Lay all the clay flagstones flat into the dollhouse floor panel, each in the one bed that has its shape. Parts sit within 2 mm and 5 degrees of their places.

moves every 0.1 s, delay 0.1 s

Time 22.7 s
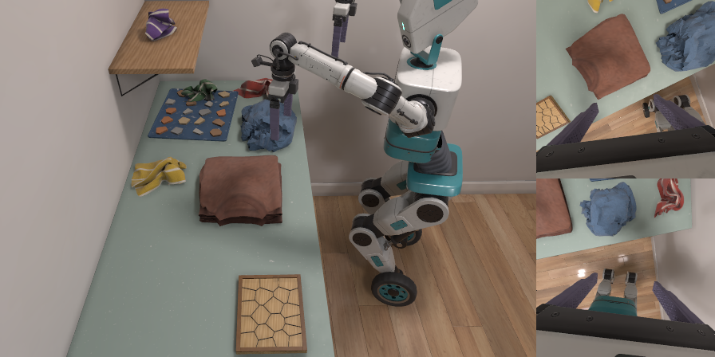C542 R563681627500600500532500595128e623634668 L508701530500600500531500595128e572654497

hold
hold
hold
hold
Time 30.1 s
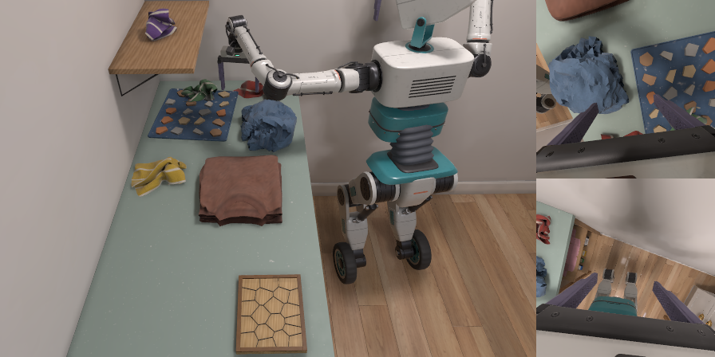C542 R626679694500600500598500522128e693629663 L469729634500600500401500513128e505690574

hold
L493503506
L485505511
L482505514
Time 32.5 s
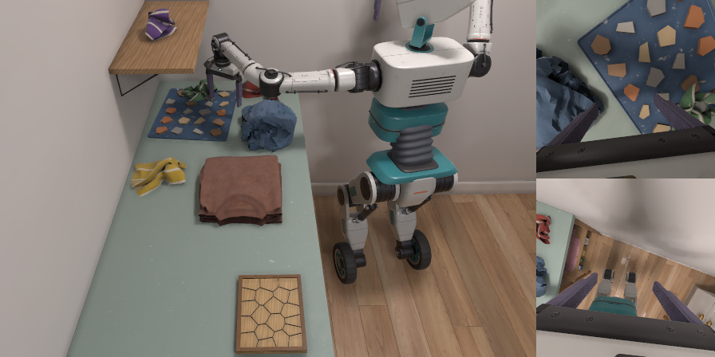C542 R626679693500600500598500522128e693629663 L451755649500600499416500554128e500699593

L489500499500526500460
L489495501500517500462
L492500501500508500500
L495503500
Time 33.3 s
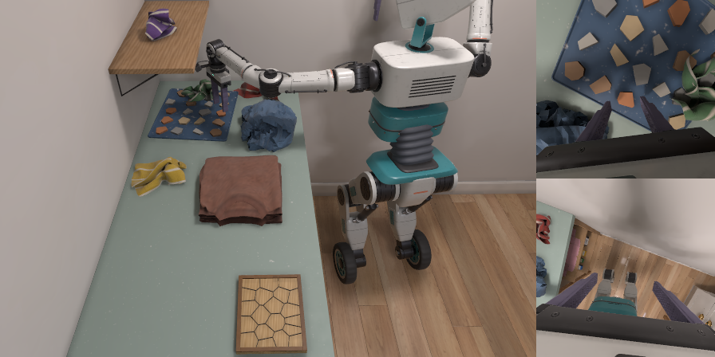C542 R626679693500600500598500522128e693629663 L446759649500600500444500583067e500701597

L500506499
L501512499
L501515500
L501516500
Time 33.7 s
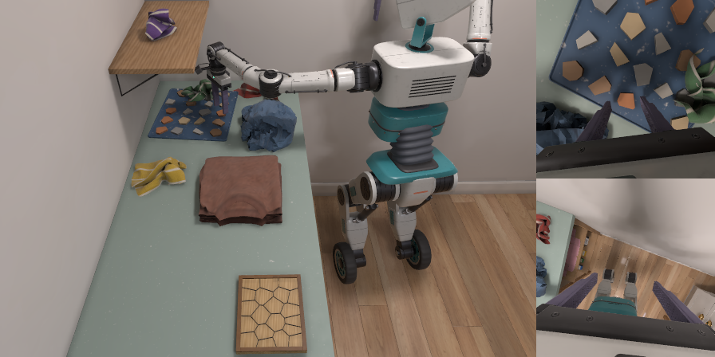C542 R626679693500600500598500522128e693629663 L446762649500600500444500583067e500701596

L500514500
L500510500
L500507500
L500505500
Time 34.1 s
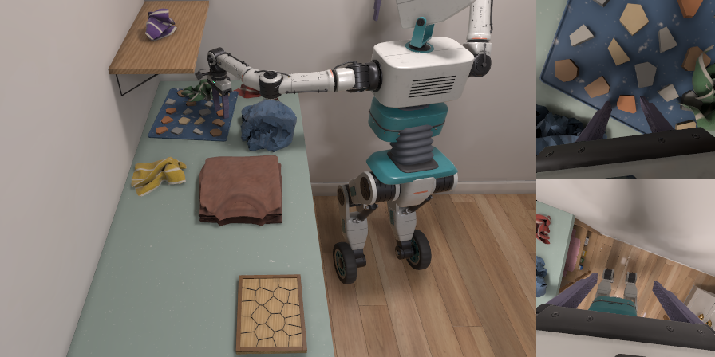C542 R626679693500600500598500522128e693629663 L447768649500600500444500583067e500702596

L500505501
L500505500
hold
L500506500
hold
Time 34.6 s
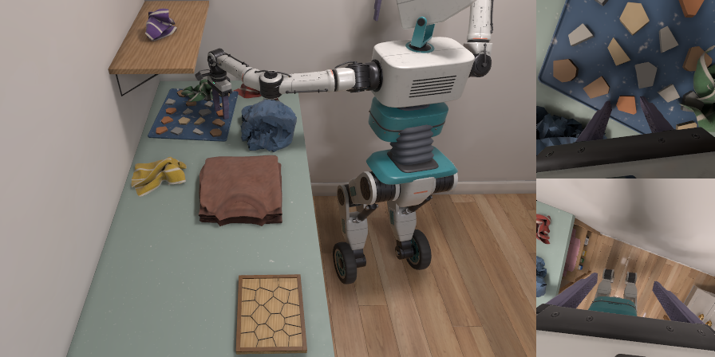C542 R626679693500600500598500522128e693629663 L446768649500600500444500583067e500702596

hold
L500501501500501500500
L500497501500501500460
L500496501500500500460
L500496500500500500460
L500499500
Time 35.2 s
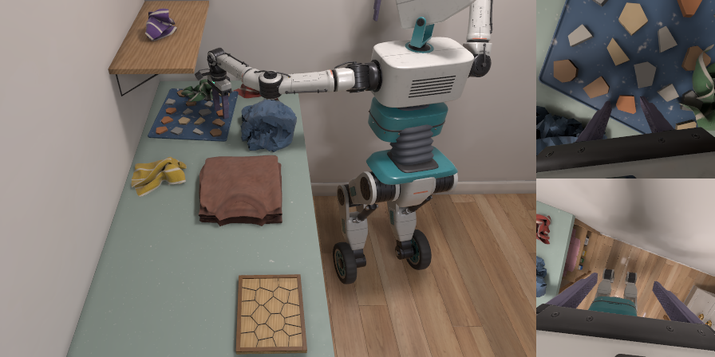C542 R626679694500600500598500522128e693629663 L446768649500600500444500583067e500702596

L500500500500500500460
L500501500500500500460
L500501500500500500490
L500501500500500500490
L500501500500500500490
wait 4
L503493500
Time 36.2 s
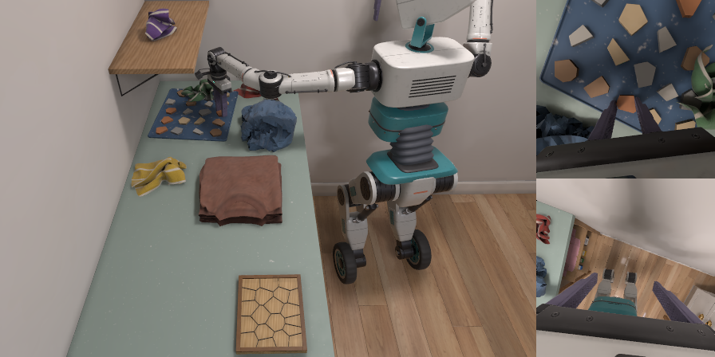C542 R626679693500600500598500522128e693629663 L446767649500600500445500583042e500702596

L507485500500501500500
L512477495500505500500
L517472489500508500500
L515465481500509500500
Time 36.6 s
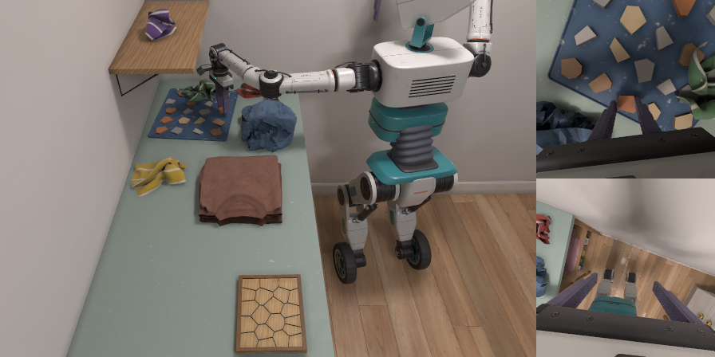C542 R626679694500600500598500522128e693629663 L449761648499600500447500585042e500700593

L510459476500510499500
L507458476500509499500e503493483
L506461479500507499500
L506467483500505499500
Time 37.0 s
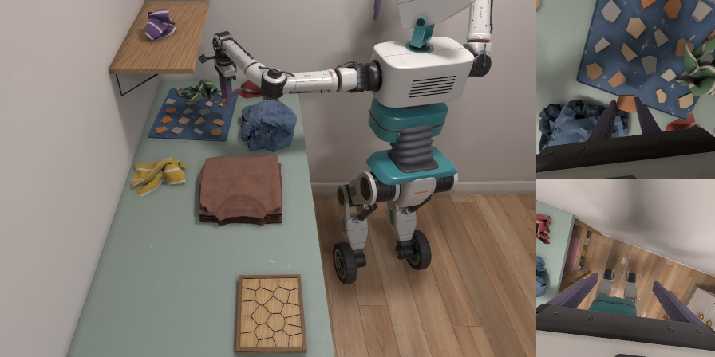C542 R626679693500600500598500522128e693629663 L454745639499600500460499592042e502694582

L506473487499504499500
L506480491499502500500
L506487495
L503494497500500500500
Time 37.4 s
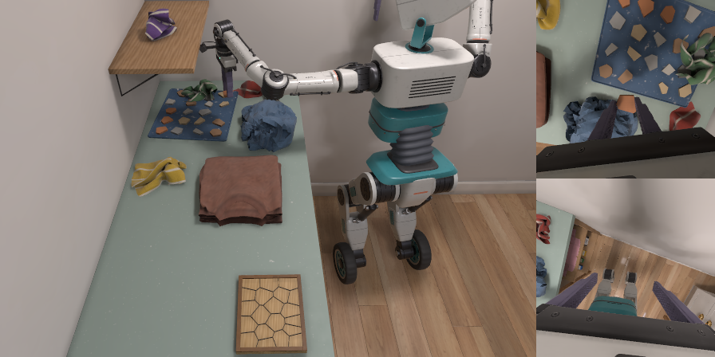C542 R626679693500600500598500522128e693629663 L457732633500600500465500594042e503692580

L501498499
hold
hold
hold
B495500498
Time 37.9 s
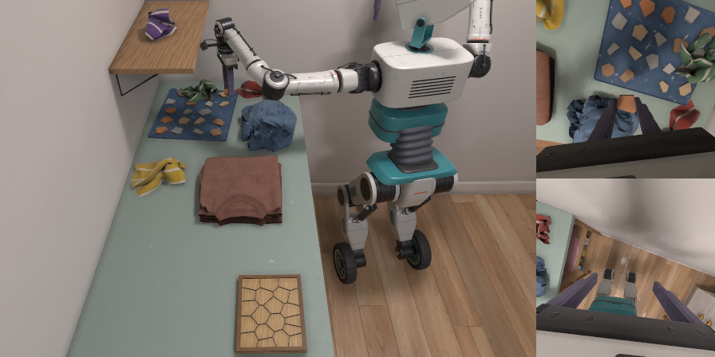C542 R626679693500600500598500522128e693629663 L458731632500600500465500594042e503692579

B485500494
B474500490
B464500486
B456501482
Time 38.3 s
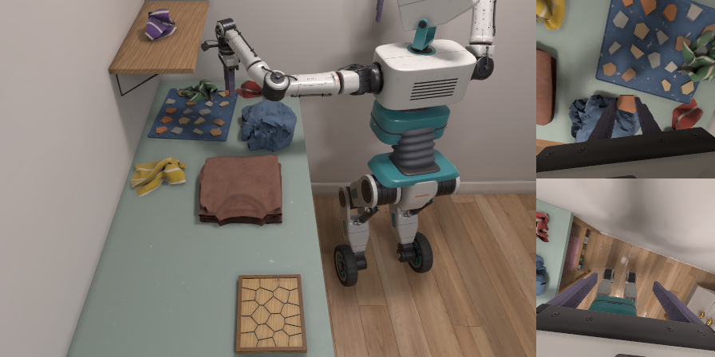C542 R629679688500600500598500520128e695629656 L460731630500600500467500594042e504692576

B449501479
L500500500 B442501477
B437502475
B435502473
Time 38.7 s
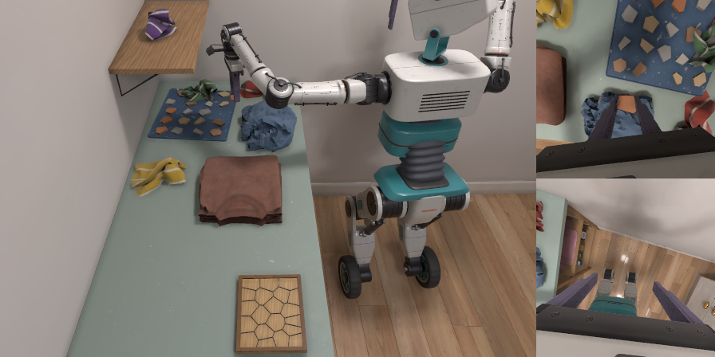C542 R638679667500600500599500514128e702629631 L466731619500600500473500596042e507692563

B434502473
B434501473
B436501474
B439502475
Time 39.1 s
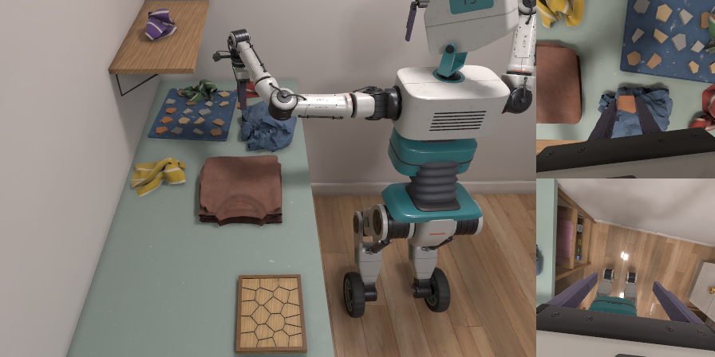C542 R649679638500600500600500506128e710629597 L473731605500600500481500598042e509692545

B444502477
B451501480
B460500484
L500500500 B469500487
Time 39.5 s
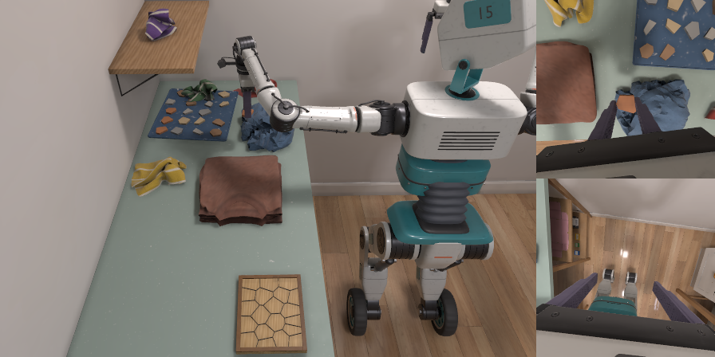C542 R656679613500600500600500499128e714629568 L478731592500600500488500599042e510692530

B478500491
B489500495
B497500501
B501500510
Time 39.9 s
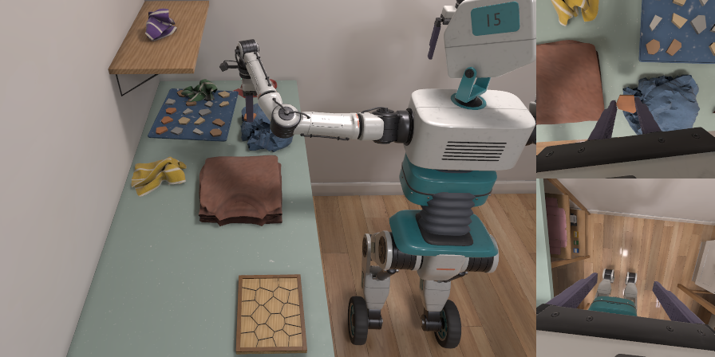C542 R658679602500600500600500496128e715629556 L480731586500600500491499600042e510692523

B500500521
L499500499 B500500532
R499500499 B499500542
L499500499 B499500551
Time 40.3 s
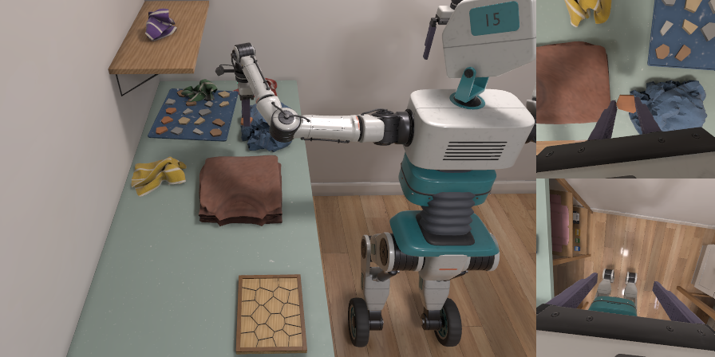C542 R653679603500600500600500502128e712629560 L476731577500600500485500599042e510692516

R499500500 B500500559
B500500566
L500500500 B500500571
L500500499 B500500575
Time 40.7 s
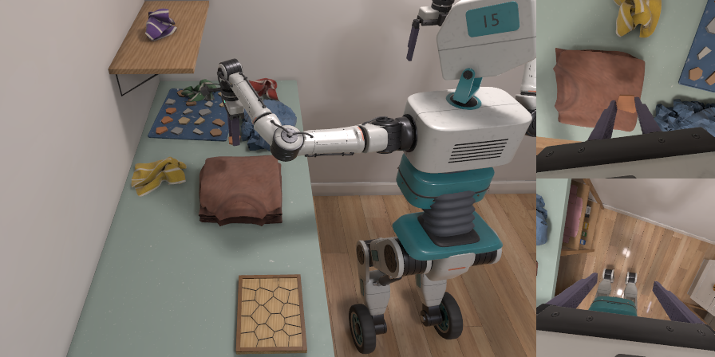C542 R636679603500600500598500519128e702629570 L467731545500600500468500595042e511692491

B500500578
B500500578
B500500577
B500500575
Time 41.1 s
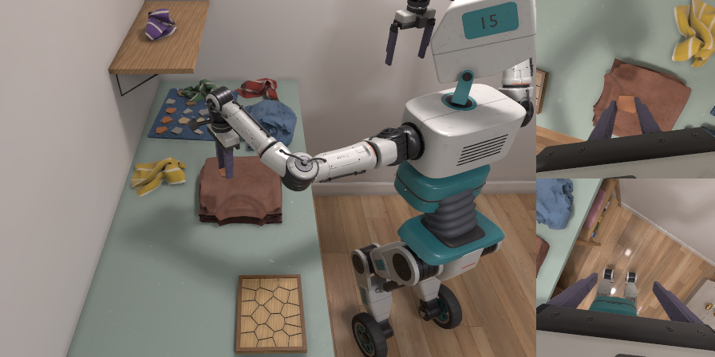C542 R615679598500600500591500542128e686629581 L464731502500600500447500585042e519692460

B500500571
B500500566
R500500500 B500500559
B500500551
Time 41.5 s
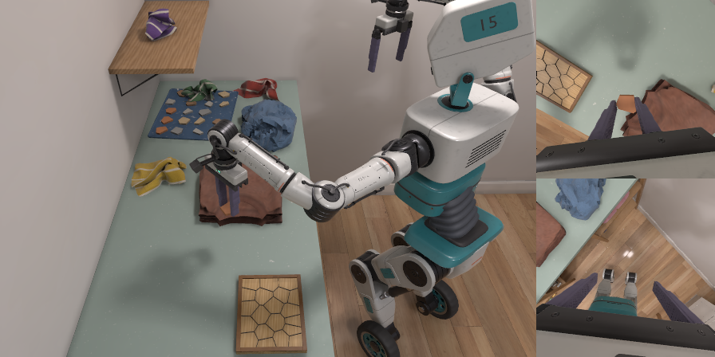C542 R597679588500600500580500560128e670629588 L470731462500600500430500571042e533692433

L500500501 B500500541
B500500531
R501500501 B500500521
L500500501 B500500510
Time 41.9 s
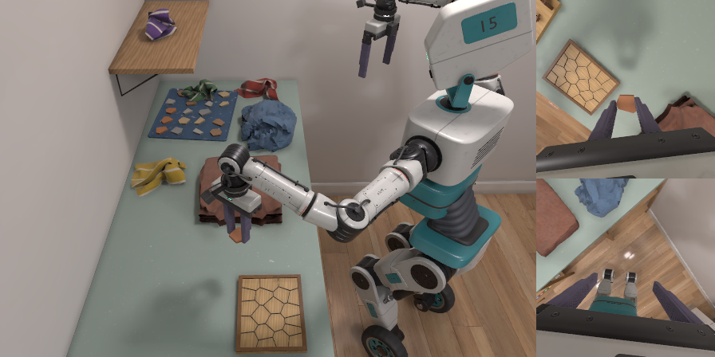C542 R587679581500600500571500570128e660629590 L478731440500600500421500561042e544692419

L500500502
hold
hold
hold
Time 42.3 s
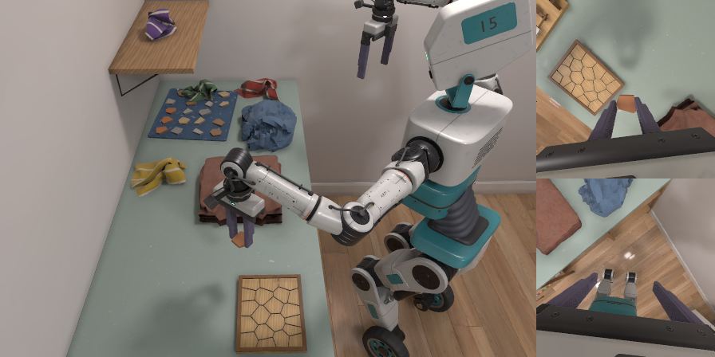C542 R586679580500600500570500571128e659629591 L479731437500600500420500560042e545692417

L501504496500505500500
L502508493500511500500
L502508493500517500500
L501506494500519500500
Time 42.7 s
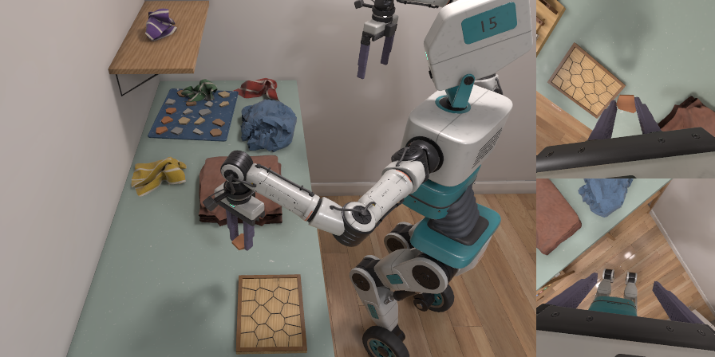C542 R586679580500600500570500571128e659629591 L479733436500600500425500566042e547691416

L501506495500516500500
L501506495500511500500
L501503497500506500500
hold
